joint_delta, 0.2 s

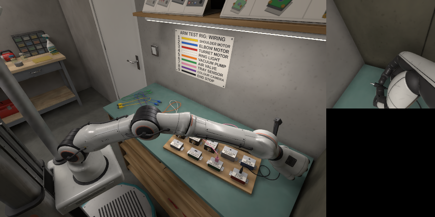R joints 38 60 48 14 32 26, 850 -481 65, 59 34 -74, 34 -93 -16, 0, tips 24 53 154, 26 78 156, 9 64 88, -15 62 79, -31 60 72. Torso joints 504. Base. Camera 169 -606 731, 38 70 -60, 85 -52 -7

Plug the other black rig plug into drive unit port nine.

R512469520516550596500t503519490i503484490m500500501r500500499l501500500 B500500500
